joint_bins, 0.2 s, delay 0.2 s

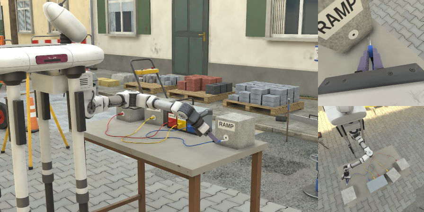R joints -17 87 94 104 134 64 -66, 780 -371 856, 60 -37 -71, -53 -85 0, 12. Torso joints 575. Base. Camera -765 -1611 1440, 67 72 -20, 73 -68 -1

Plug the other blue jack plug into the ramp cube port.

139 127 127 121 132 150 105 0 128 128 128 128
